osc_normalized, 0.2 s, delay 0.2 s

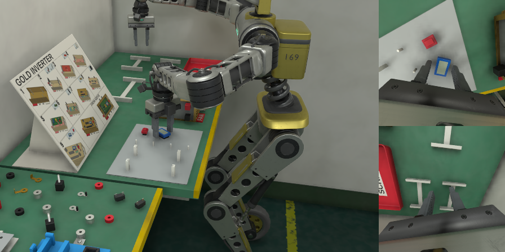R 498 -351 137, 0 0 -100, 98 20 0, 37. L 347 217 20, 0 0 -100, -69 -72 0, 50. Base. Camera 226 1440 710, 2 -88 -48, -100 -4 3

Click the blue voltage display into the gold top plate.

[0.000, 0.000, 0.000, 0.000, 0.000, 0.000, 0.33, 0.000, 0.000, 0.000, 0.000, 0.000, 0.000, 1.00, 0.000, 0.000, 0.000]
